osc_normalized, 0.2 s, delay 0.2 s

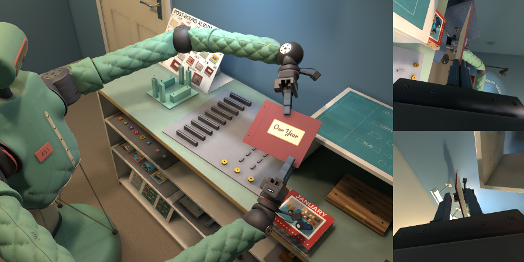R 973 2 1037, 36 73 58, 30 49 -81, 31. L 947 145 1112, 6 -86 -50, -31 -49 82, 2. Base. Camera 822 -704 1758, -14 73 -67, 98 20 1

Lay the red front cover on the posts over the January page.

[0.000, 0.000, 0.000, 0.000, 0.000, 0.000, 1.00, 0.000, 0.000, 0.000, 0.000, 0.000, 0.000, 1.00, 0.000, 0.000, 0.000]
